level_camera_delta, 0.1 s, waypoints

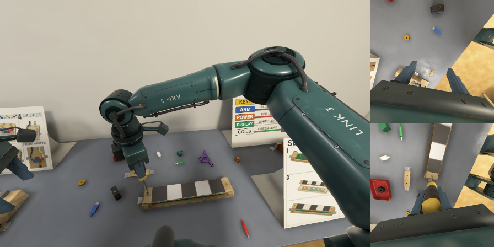R -140 327 232, -2 100 -2, 54 -1 -84, 29. L -416 307 158, -1 100 0, 42 0 -91, 76. Base. Head -8 34. Camera 519, 0 56 83, 100 0 0

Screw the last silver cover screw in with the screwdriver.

R500500500501396500471 L500500500500500500500 B500500500 E500500
